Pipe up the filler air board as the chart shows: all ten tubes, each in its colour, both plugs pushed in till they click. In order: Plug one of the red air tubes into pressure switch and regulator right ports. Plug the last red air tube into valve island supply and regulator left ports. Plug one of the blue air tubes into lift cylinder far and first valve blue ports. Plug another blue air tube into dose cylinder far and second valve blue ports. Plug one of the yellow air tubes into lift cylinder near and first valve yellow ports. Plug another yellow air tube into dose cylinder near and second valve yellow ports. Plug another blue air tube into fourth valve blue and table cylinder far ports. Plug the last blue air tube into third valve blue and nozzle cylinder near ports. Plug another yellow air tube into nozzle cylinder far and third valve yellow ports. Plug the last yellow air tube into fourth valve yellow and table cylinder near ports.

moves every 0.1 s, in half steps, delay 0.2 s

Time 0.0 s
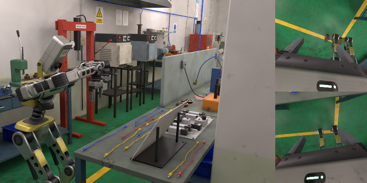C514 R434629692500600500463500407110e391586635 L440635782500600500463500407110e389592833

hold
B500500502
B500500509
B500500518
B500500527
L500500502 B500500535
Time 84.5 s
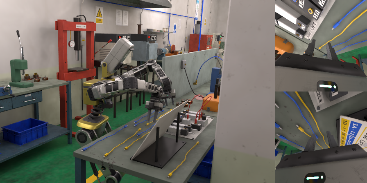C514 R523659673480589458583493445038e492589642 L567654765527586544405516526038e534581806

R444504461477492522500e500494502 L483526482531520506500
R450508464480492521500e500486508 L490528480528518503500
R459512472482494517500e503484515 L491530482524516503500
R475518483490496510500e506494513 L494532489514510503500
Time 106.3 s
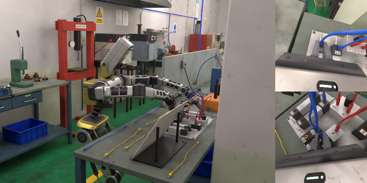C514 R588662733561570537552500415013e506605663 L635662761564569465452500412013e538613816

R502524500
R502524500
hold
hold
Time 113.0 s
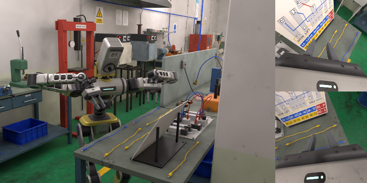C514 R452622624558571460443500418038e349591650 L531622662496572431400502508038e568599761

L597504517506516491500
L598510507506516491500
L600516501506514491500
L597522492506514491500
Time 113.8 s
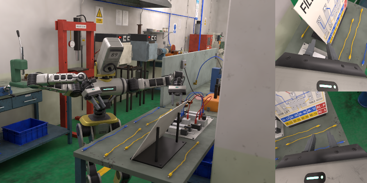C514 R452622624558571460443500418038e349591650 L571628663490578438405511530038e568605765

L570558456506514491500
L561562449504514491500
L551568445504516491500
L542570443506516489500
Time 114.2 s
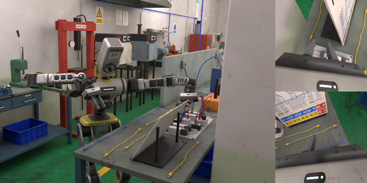C514 R452622624558571460443500418038e349591650 L588639655488581442410515541038e569605751

L534570441506514491500
L525568446503512493500
L517564456503510493500
L509550473501506494500
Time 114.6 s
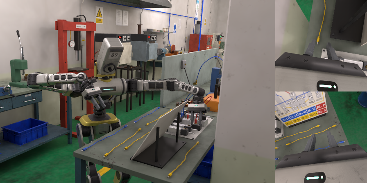C514 R452622624558571460443500418038e349591650 L597656642486584448417519553038e567610732

L503536486
L501522496
L500512498
L500506500
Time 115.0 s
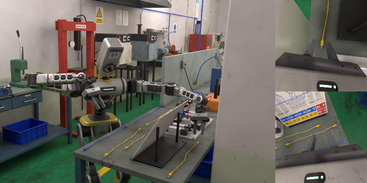C514 R452622624558571460443500418038e349591650 L598665638487585448419521555038e565614725

hold
L500500500
hold
hold
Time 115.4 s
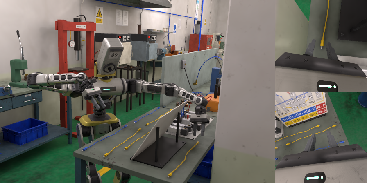C514 R452622624558571460443500418038e349591650 L598666638487585448419521555038e565614725

L498508498500496500482
L496518497500492500500
L498528498500490500500e503502507
L500530498500492500500
L498528500500494500500
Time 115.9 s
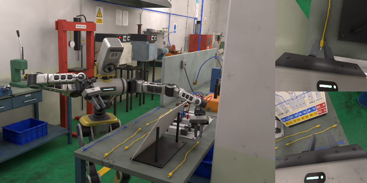C514 R452622624558571460443500418038e349591650 L598670637490585448416521551020e565615726

L498526500502496500500
L500520500
L500514500
L500510500
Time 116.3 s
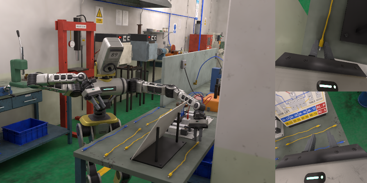C514 R452622624558571460443500418038e349591650 L598675637491585448415520549020e565617726

L500506500
hold
hold
L500500500500500500480
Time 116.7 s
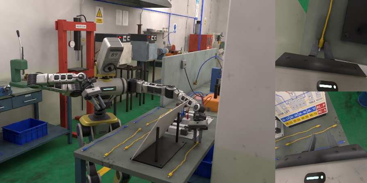C514 R452622624558571460443500418038e349591650 L598676637491585448415521549020e565618726

hold
hold
hold
hold
hold
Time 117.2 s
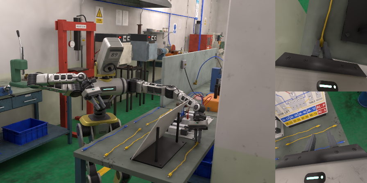C514 R452622624558571460443500418038e349591650 L598676637491585448415521549011e565618726

hold
hold
L500490500
L500478500
L506458503496498497500
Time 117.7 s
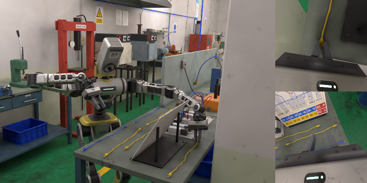C514 R452622624558571460443500418038e349591650 L598675637491585448415521549011e565618726

L509438508495498493500
L516416513492498488500
L523404519489496484500e513454549
L526398521488496479500
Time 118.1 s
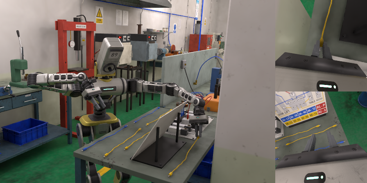C514 R452622624558571460443500418038e349591650 L600662639496583445416527547011e567612732

L526396521488496479500
L526394521488496479500
L526394521488496479500
L526396521488496479500e497468536
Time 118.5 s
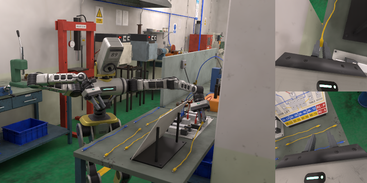C514 R452622624558571460443500418038e349591650 L606639644511577437420544541011e568604743

L526396523488496479500
L526394525488496477500
L522394525488498479500
L519394528488500479500
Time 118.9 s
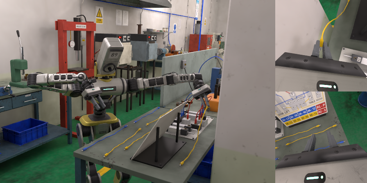C514 R452622624558571460443500418038e349591650 L611616649525568431428560534011e568598750

L516396534487502481500
L507398538487506483500
L498404544489510486500e494484531
L482410553490518490500
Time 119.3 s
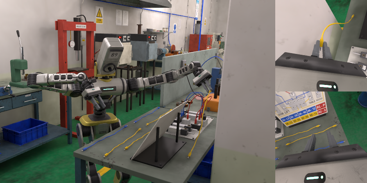C514 R452622624558571460443500418038e349591650 L614593656532557425438573528011e567595755

L470418561491524494500
L459428565492530498500
L448434567493532503500
L436442565497534506500
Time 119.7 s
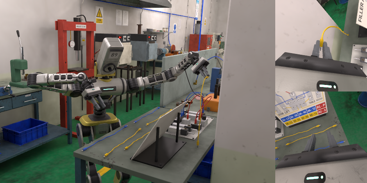C514 R452622624558571460443500418038e349591650 L608575669521550416447578533011e566593762

L423450561498534510500
L409464550502532513500
L397476537507530516500e495490513
L392488524511528518500e493488513
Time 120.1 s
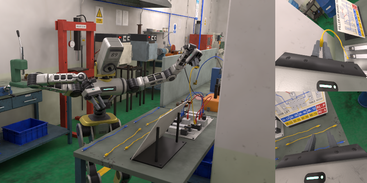C514 R452622624558571460443500418038e349591650 L589563684494549413452575546011e565593766

L387496515513524519500e497494506
L384504508515520519500
L383508504517520520500
L384512500519520520500
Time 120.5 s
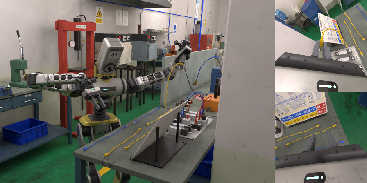C514 R452622624558571460443500418038e349591650 L567562687475554420452565559011e565592768

L384514498519520518500
L387520494521520516500e498488489
L389526493521522516500
L392534487522522512500
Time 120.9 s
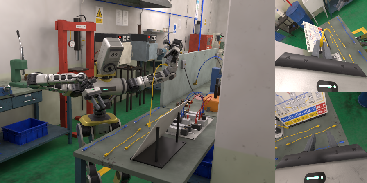C514 R452622624558571460443500418038e349591650 L542565687457560433454550574011e565590766

L399544483525520509500
L406554478525520507500
L413562475526520503500e497484463
L422570473527518499500e494480456
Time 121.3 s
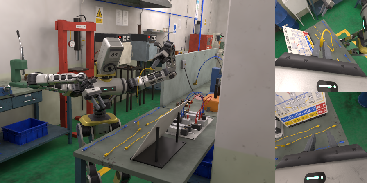C514 R452622624558571460443500418038e349591650 L518576683443568455466530589011e565588760

L426572470525518499500e494482448
L429576468525516497500
L433576469525516495500
L435572469523516494500
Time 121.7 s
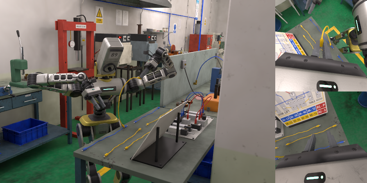C514 R452622624558571460443500418038e349591650 L501592676440577477479512597011e563583748

L440566472521514496500
L457550479515510497500
L474530487509506498500e486492469
L487514495504502499500
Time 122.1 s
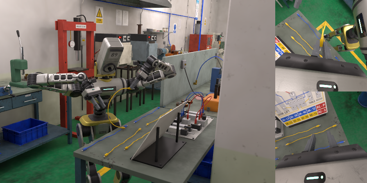C514 R452622623558571460443500418038e349591650 L490604671441580493488499599011e560582733

L496504499
hold
hold
hold
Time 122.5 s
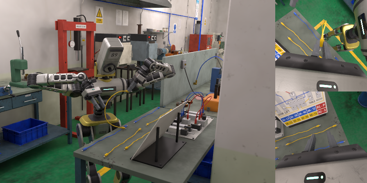C514 R452622624558571460443500418038e349591650 L489606670441581496489498599011e559581731

B500500504
B500500512
B500500521
R502500500 B500500528
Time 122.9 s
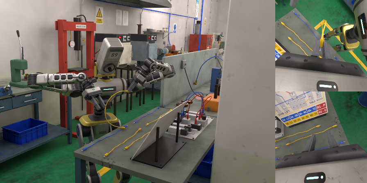C514 R454622624559570461444500417038e350591648 L490606671441581495488498599011e559581733

B500500536
B500500543
B500500550
R502500500 B500500556
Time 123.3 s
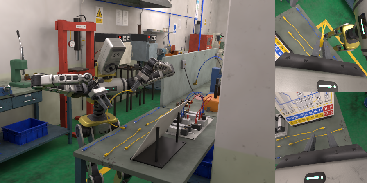C514 R469622627564571469455500411038e360591639 L498606678442581487475498597011e559581746

L502500502 B500500562
B500500567
B500500572
B500500575
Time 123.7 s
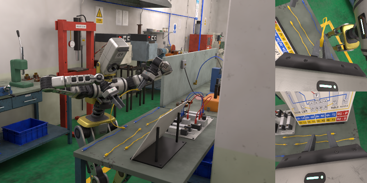C514 R491622634568571482474500404038e381591626 L509606691446581476456498590011e555581768

B500500578
B500500580
B500500581
B500500581
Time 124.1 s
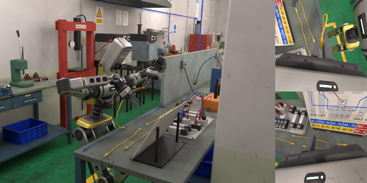C514 R511622647571571497495500400038e409591615 L518606706452581465438498579011e545581795

B500500580
B500500578
B500500576
B500500573
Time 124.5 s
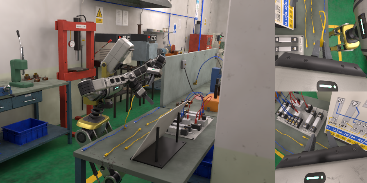C514 R532622668569571514519500402038e441591611 L523606727462581454421498561011e528581819

B500500569
B500500565
L500500498502500500500 B500500559
B500500553
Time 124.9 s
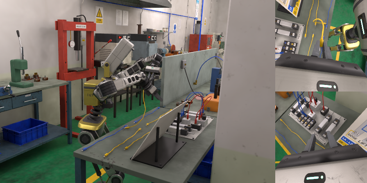C514 R545622689565571529540500408038e468591615 L524606745473581447410498543011e509581836

B500500546
B500500539
B500500532
R498500498 B500500524
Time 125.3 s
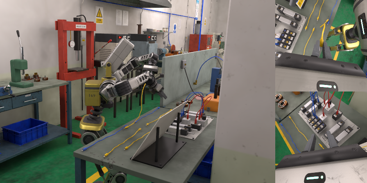C514 R551622706559571538554500416038e486591620 L522606758481581444404497528011e494581845

B500500516
L500500498 B500500507
hold
R500500498
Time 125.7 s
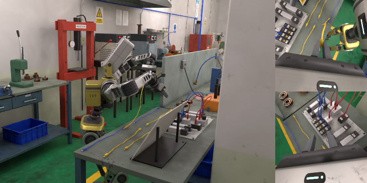C514 R552622711558571541557500418038e492591622 L521606761484581444403497524011e488581847

hold
hold
L509510506502504498500
L522522514505508495500
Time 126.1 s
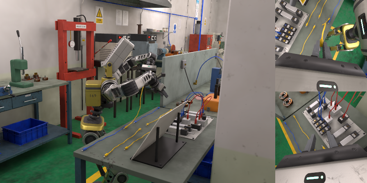C514 R552622710558571541557500418038e492591622 L521606761484581444403497525011e488581847

L542542526510516492500
L558558538515522487500
L563568543517526485500e525516486
L562570547518526483500e523516486
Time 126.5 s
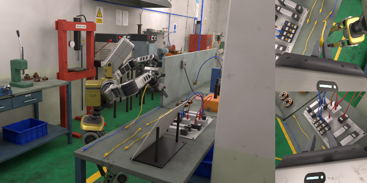C514 R552622710558571541557500418038e492591622 L531617768483587454407502538011e493584846

L556572547518526483500e520520490
L552574549518526483500e520522492
L548574548518526483500e517524495
L543576549517524485500e513522498
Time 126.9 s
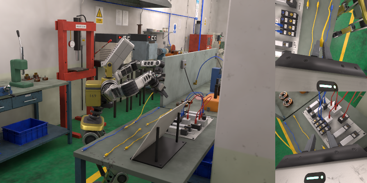C514 R552622710558571541557500418038e492591622 L542631777485593467416506554011e497589843

L540578548515522487500e510524500
L536578548512520488500e507528503
L532574545510516490500e505528505
L527568542510512492500e503528507
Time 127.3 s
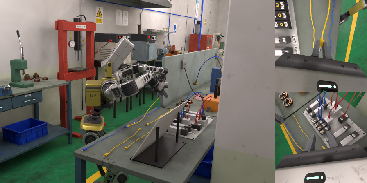C514 R552622710558571541557500418038e492591622 L551648787490597480428507569011e500595843

L523564537507508493500e503526505
L520558532503506496500e501526506
L515552527e501522504
L512546523502502498500
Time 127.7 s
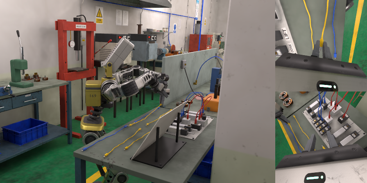C514 R552622710558571541557500418038e492591622 L557663796493599485433506574011e501601844

L511540516502500498500
R498500500 L508534512
R492504500495500503500 L506528509
R484510499492498509500 L505520507
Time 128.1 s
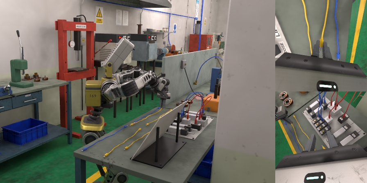C514 R552622710558571541557500418038e492591622 L559673800493599486434506575011e502605844

R472520499485496515500 L502510502
R462526499478494520500 L500504500500500500510
R453530499475492524500 L500500500500500500509
R451532499474494528500
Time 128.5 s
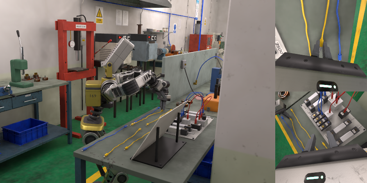C514 R545627710547582532560497420038e494588624 L559675801494599486434506575021e502606844

R450532496474494528500
R450530496473494525500e521468530 L500498500
R450530496473492525500e522468533 L502490502
R452530495474492528500e526476536 L501480504
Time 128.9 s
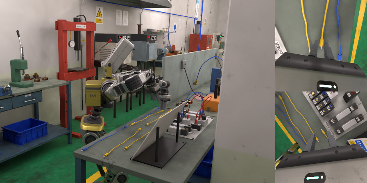C514 R535633709530594518564494424038e498582630 L559674801494599486434506575020e502606844

R452532495474494528500e527478538 L501468504502500498500
R450530494473494525500 L503458505505498495518
R450530494473494525500 L503464505510496490500
R452530495474494528500 L502478502517494485500
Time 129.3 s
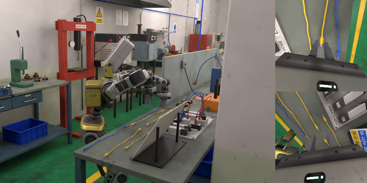C514 R524640708510599499570492429038e504577639 L560668802496599488434506574037e501603845

R454530495474492528500 L500488498524494482500
R454530497475492526500 L500492498526494481500
R456530498475494526500 L500494498527492479500
R458530498473494525500 L500496498527492479500e505474485
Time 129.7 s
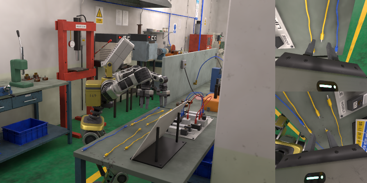C514 R514647707491597479575493434038e512576649 L560664802509600504431503572038e500598844

R458530498473494525500 L500498498527492479500
R457532500475494526500e534512566 L498500498527492479500
R461532503475494526500e534518568 L498504498526492481500
R463532503475492526500e536528568 L498506498526492481500
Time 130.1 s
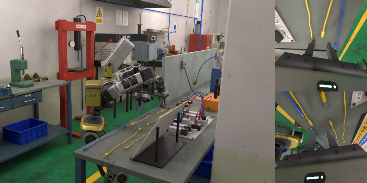C514 R504653707474588459579495439038e520578663 L560664801524594525427501568038e502593841

R469534502477494524500e533536561 L498508498527492479500
R475534501482496519500e525536552 L498508498525492478500
R483532503489496512500 L499508496524494480500
R491530502495498505500 L499506496522494482500
